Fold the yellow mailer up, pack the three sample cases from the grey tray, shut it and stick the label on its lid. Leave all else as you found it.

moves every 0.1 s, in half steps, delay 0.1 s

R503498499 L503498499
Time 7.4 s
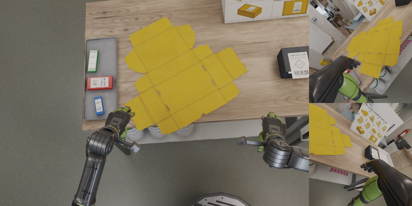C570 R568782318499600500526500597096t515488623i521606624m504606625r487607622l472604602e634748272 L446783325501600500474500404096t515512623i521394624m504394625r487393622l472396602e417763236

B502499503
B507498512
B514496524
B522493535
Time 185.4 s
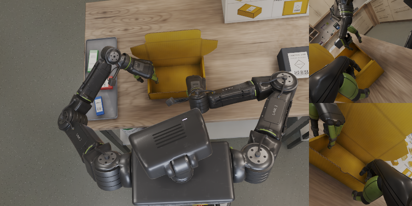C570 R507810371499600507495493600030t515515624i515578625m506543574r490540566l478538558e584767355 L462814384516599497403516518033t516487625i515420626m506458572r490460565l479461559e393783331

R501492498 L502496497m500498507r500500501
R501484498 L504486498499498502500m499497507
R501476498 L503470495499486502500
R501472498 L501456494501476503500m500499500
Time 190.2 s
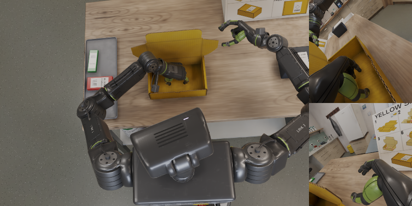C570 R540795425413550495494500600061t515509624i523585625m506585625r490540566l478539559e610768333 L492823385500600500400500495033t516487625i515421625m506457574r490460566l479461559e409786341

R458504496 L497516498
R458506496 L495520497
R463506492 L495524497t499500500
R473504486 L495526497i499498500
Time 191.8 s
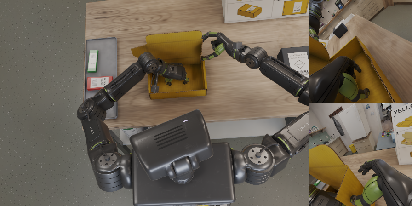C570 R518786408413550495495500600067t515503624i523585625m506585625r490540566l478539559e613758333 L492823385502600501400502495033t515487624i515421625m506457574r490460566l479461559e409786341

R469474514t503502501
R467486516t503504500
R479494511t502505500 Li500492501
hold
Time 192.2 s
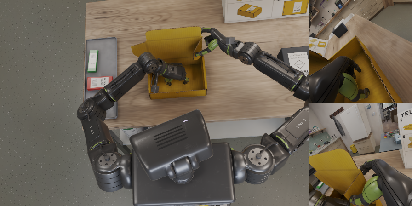C570 R512783411413550495494500600065t516505624i523585625m506585625r490540566l478539559e610757337 L492823385501600501400501495033t515486624i515421625m506457574r490460566l479461559e409786341

Rt502504500
Lt497498500
Rt500501500i500495500m500495500 Li499492500
Rt499499500 Li499491500
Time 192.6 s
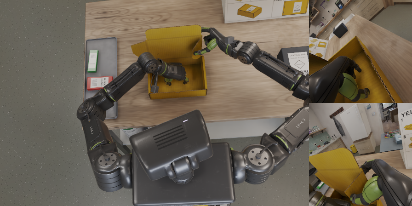C570 R512783411413550495495500600062t516507624i523584625m506584625r490540566l478539559e610757337 L492823385502600501400502495033t515486624i515421625m506457574r490460566l479461559e409786341

R500500500i500495500m500495500
Ri500495500m500495500
Ri500495500m500495500
Ri500495500m500495500
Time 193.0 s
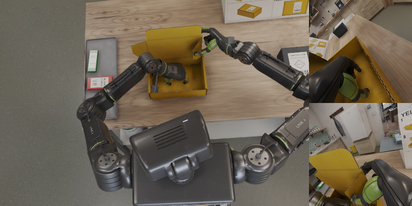C570 R512783411413550495495500600057t515505624i523577625m506577625r490540566l478539559e610757337 L492823385502600501400502495033t515486624i515420625m506457574r490460566l479461559e409786341

Ri500495500m500496500 Lt497499500
Ri500495500m500496500
Ri500495500m500496500
Ri500495500m500496500 Li499490500
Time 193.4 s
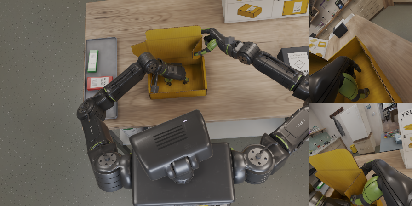C570 R512783411413550495495500600051t515505624i523571625m506572625r490540566l478539559e610757337 L492823385502600501400502495033t515486624i515420625m506457574r490460566l479461559e409786341

Ri500495500m500496500 Li500490500
Ri500495500m500496500
Ri500495500m500496500
Ri500495500m500496500 Lt497500500
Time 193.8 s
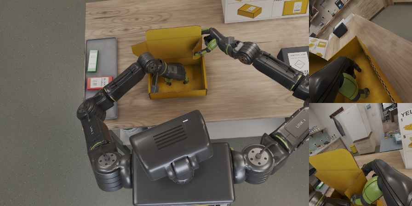C570 R512783411413550495495500600045t515505624i523564625m506567625r490540566l478539559e610757337 L492823385501600501400502495033t515486624i515420625m506457574r490460566l479461559e409786341

Ri500495500m500496500
Ri500495500m500496500
Ri500495500m500496500
Ri500494500m500496500
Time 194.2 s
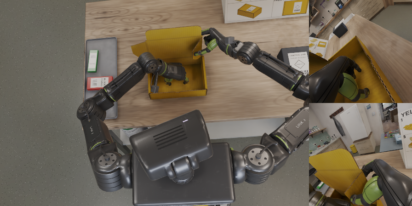C570 R512783411413550495495500600041t515505624i523559626m506562625r490540566l478539559e610757337 L492823385501600501400502495033t515486624i515420625m506457574r490460566l479461559e409786341

Ri500500499m500496500
Ri500501499m500496500
Rm500496500
Rm500495500 Lt497501500
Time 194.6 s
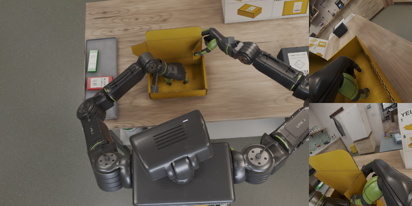C570 R512783411413550495495500600039t514504624i524558625m506557625r490540566l478539559e610757337 L492823385501600501400502495033t515486624i515420625m506457574r490460566l479461559e409786341

Rt501506500m500500499 Li500489500
Rt501513500i499497499m500498498r500500499l501500499 Li499489500
Rt501514500i499496499m500497498r500500498l501501498
Rt501513500i499494499m500493498r500500497
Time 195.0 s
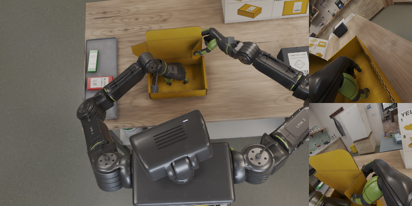C570 R512783411413550495495500600030t515511624i523557625m506556625r490540565l479539558e610757337 L492823385502600501400502495033t515486624i515420625m506457574r490460566l479461559e409786341

R500500500t500511499i499492498m499490497l500501498 Lt496501501
Rt500511499i499491498m499490497r500501498
R501500498t500512498i499492498m499490497r500501498l500500499
Rt501512498i499493499m500491497r500501498l500500499 Lt496502500i500492500
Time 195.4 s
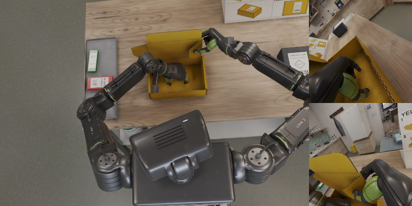C570 R512783410413550495495500600015t514519624i522549624m506549624r490541562l479540556e610757337 L492823385501600501400501495034t515486625i515417625m506457574r490460566l479461559e410786341

Rt501513498i499493499m500490497r500501498l500500498 Lt499495499i500503500
R503498499t501512498i499493498m499490496 Lt500489498i501511499m500500497r500500497l500499498
Rt501513498i499492498m498490496r500500498 Lt501481497i502518498l501500497
R501498498t500514497i498493497l500500499 Lt501480497i502519498m500500497r500500497l501500497
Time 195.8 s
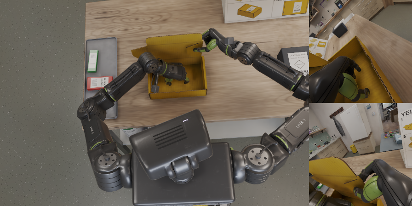C570 R512783410413550495495500600003t515526623i522544623m506544624r490541560l479540555e610757337 L492823385501600501400501495032t515485624i515419625m506457572r490460564l479461557e410786341

Rt501516497i498494498m498491495 Lt501484498i502517498m501500497r500500497l501500498
Rt501518496m499491494 Lt500497500i501509500m501500497r500500497l500500498
R501500498t501519495i498494497m499490493 Lt499507501i500503500m500500497r500500497l500500498
Rt501521494m498489493 Lt499510502i500501501m500500497r500500497l500500498
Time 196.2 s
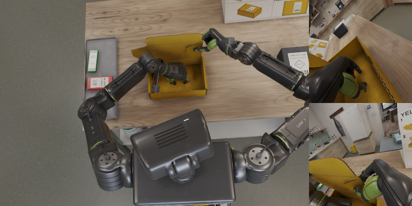C570 R512783410413550495495500600002t515527624i522543623m507544624r490541559l478540554e611757337 L494823385503600501400503495014t516471622i515426624m507456568r490460560l479461555e410787341

Rt501522493i497494497 Lt499511502i500499501r500499498l500499498
Rt501523493i497493497m498488492 Lt499511502i500498501m500499499r499498500l500499500
Rt501523492i497491495r500501499 Lt499512502i500497501m500500501
Rt501524492i498489495m498487491l500501499 Lm500500503r500500502l500500502
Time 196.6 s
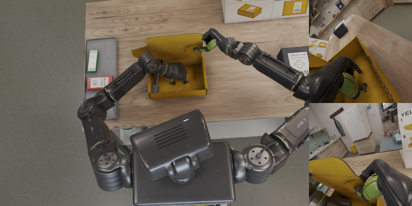C570 R512783410413550495495500600002t514527624i521543623m506544625r490541559l478540554e611757337 L493823385503600501400503495018t516473623i515425625m506456566r490459559l479460554e410787341

Rt502525491i498491495m498486490 Li500497501m500500504r500500503l500501502
Rt502527490i497493496 L489526496t499512502m500500503l500501503
Rt502528490 Lm500500502r500500502
Rt502529489i497492496m498486490r499500499 Li500497500m500500502r500501502
Rt502530488i497491495l501500499 Ll501500501
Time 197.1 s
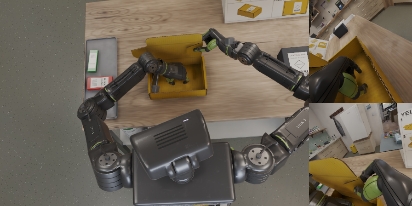C570 R512783410413550495495500600001t514527624i521543623m506544624r490542558l478541553e611757337 L493823385502600501400502495019t515475623i515424625m506456571r490459563l478461557e410787341

Rt502531488m498485489
Li500497501m500500501r500500501
Rt502532487i495491495m497483488r500501499 Ll500500501
Rt502533486i495490495l500500499
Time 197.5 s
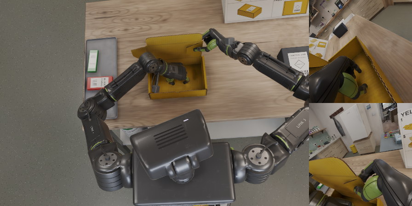C570 R512783410413550495495500600001t515528624i524543623m506544624r490542557l479541552e611757337 L493823385502600501400502495020t515475623i515424625m506456572r490460564l479461558e410786341

Rt502534486m497482487
Rt503535485
Ri495488494m497481486r500500499l500501500
hold
hold
hold
hold
Rt503536484l501500499
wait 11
Rt501526490i497492496m498486490
Rt500508498i499498499m499496497
Rt500499500i500501500m500501500
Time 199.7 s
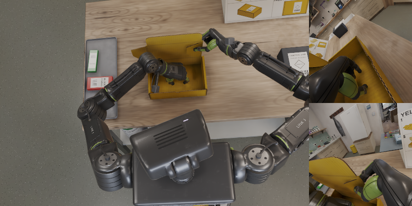C570 R512783410413550495495500600001t514527624i524543623m506544624r490543556l478542551e611757337 L493823385502600501400502495021t515476624i515424625m506456572r490460564l479461558e410786341

Rt500497500i499503501m500503500
Rt500496500i500506501m501506500
Rt500486500i501527502m500522500r500498503l500499501
Rt500474499i499544498m500537499r500498506l501498505
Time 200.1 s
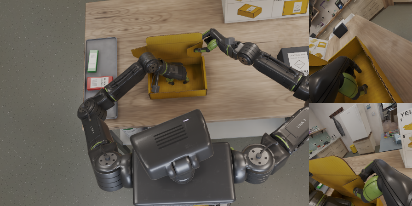C570 R513783410413550495495500600013t515522624i523550625m506551625r490543556l478542551e611757336 L493823385502600501400502495021t515476624i515424625m506456572r490460564l479461558e410786341

Rt501471498i499536498m500532500r500499504l500498504
Rt501478497i499516499r500500502l500499506
Rt502489498i501500501m500505501r500500502
Rt502504501l501500504
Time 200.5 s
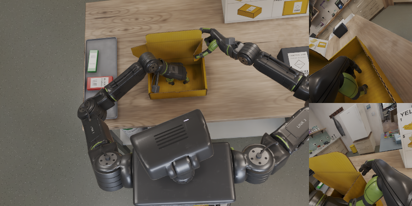C570 R513783410413550495495500600081t515491622i523588624m506586625r490541561l478539557e611757336 L493823385502600501400502495021t515476624i515424625m506456572r490460564l479461558e410786341

Rt502510502r500500502
Rt501511502r500500502
Rt499509501r500500502
Rt498507501r500500502
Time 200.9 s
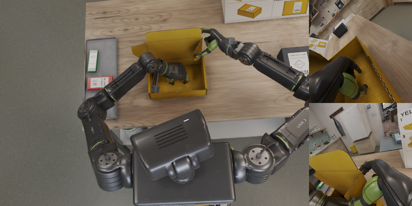C570 R513783410413550495495500600072t517499624i524585625m506586626r490541564l479539559e611757336 L493823385502600501400502495021t515476624i515424625m506456572r490460564l479461558e410786341

Rt498505501
hold
Rt499502500
hold
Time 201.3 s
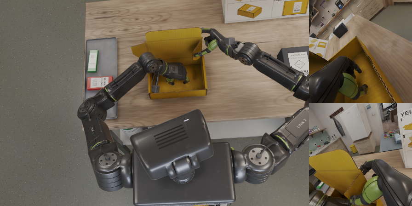C570 R513783410413550495495500600067t514503625i524585625m506586626r490541565l479539560e611757336 L493823385502600501400502495021t515476624i515424625m506456572r490460564l479461558e410786341

Rt499501500
Rt499500500
hold
Rt500499500
hold
hold
Rt501499500
hold
Rt501499500
Rt501499500
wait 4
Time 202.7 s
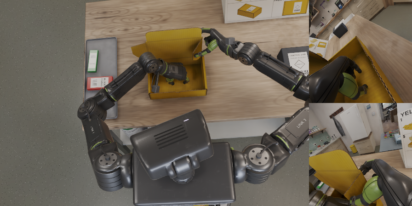C570 R513783410413550495495500600070t515500624i524585625m506586626r490541565l479539560e611757336 L493823385502600501400502495021t515476624i515424625m506456572r490460564l479461558e410786341

hold
hold
Rt501499500
hold
hold
hold
hold
Rt500501500
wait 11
Rt500501499
hold
hold
Rt500501500
Rt500501501
hold
hold
hold
R499498497503500499500
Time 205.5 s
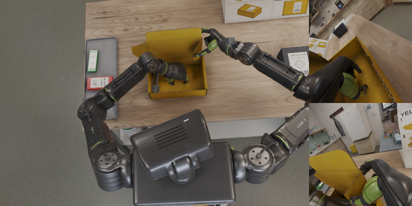C570 R513783410413550495495500600069t515502624i524585625m506586626r490541565l479539560e611757336 L493823385502600501400502495021t515477624i515424625m506456572r490460564l479461558e410786341

R506500490512500500500
R513502482516500500500
R517510482512500500500
R522514490t500499500
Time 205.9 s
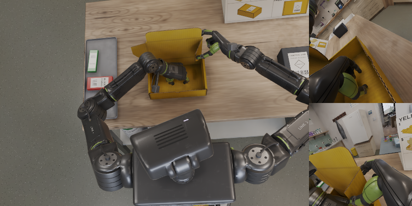C570 R516784407413550500495491599069t515502624i524585625m506586626r490541565l479539560e614758332 L493823385502600501400502495021t515477624i515424625m506456572r490460564l479461558e410786341

R530510497
R538500499t500501500
R550490502t500505500
R550484502t500507500
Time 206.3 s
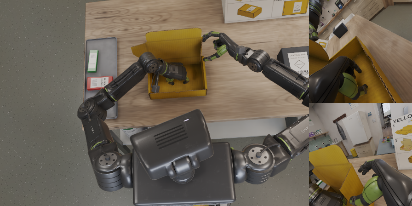C570 R525785407413550500495491599068t515503624i524585625m506586626r490541565l479539560e617757327 L493823385502600501400502495021t515476624i515424625m506456572r490460564l479461558e410786341

R529486498t500505500
R507494500
hold
hold
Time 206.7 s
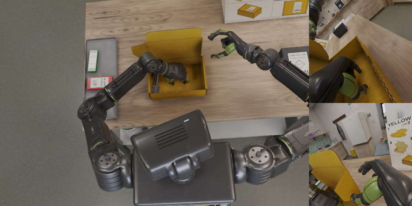C570 R529783407413550500495491599063t515508624i524585625m506586626r490541565l479539560e619757325 L493823385502600501400502495021t515476624i515424625m506456572r490460564l479461558e410786341

hold
hold
R496500500
R495500501
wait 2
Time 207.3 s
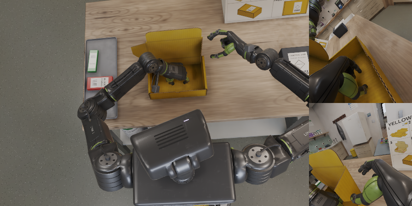C570 R528783407413550500495491599063t515508624i524585625m506586626r490541565l479539560e619757325 L493823385502600501400502495021t515476624i515424625m506456572r490460564l479461558e410786341

R500500496501500498500 Lm500500501
R516504477502502485500e517468480 L490518497t500510501r500500501
R531508456503504472500 L489512496i500495501l500500501
R539508446503506467500 L490504497t500510501m500500501r500500501
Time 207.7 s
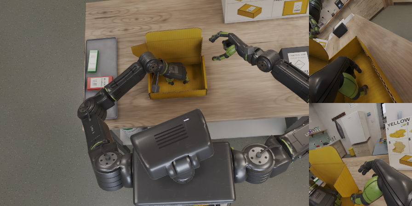C570 R532785403419559502495490599063t515508624i524585625m506586626r490541565l479539560e622752321 L492823385501600500400501495028t515482624i515422625m506456573r490460565l478461559e409786341

R538510444503506464500 L493494496i500496500r500500501
R539510446503506464500 L497472498t500503500
R539510446503506464500 L498446499
R537510445503506464500 L499432497
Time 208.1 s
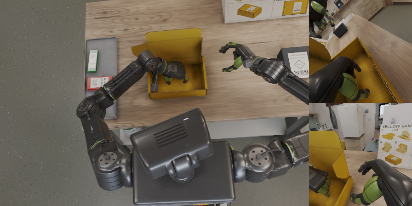C570 R542789391438578507498489599063t515508624i524585625m506586626r490541565l479539560e626748310 L492817385500600500400500495036t515488625i515418625m506456574r490460566l478461559e409784342

R537510445503506464500 L499428497
R537512445503506464500 L498426499
R533512448503504467500 L492430498500498500500
R520508466502502478500 L457454498
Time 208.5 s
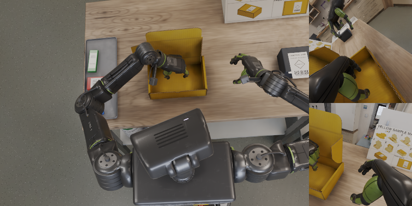C570 R552792380461591512500487599063t515508624i524585625m506586626r490541565l479539560e629746300 L491802385500600500400500495036t515488625i515418625m506456574r490460566l478461559e409777346

R507502483500500488500 L420480497500498500500
L402492497501498498500
R497498498500500500500 L395496496503496499500
R498498499 L395496496
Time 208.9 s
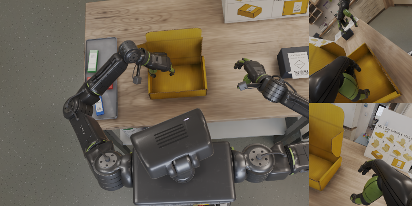C570 R553793378465593512499487599063t515508624i524585625m506586626r490541565l479539560e629746299 L472799385500600502400500492036t515488625i515418625m506456574r490460566l478461559e395776338

L398496495502498501500
L397494497502496501500
L395496496
L397496497502498501500e455478455
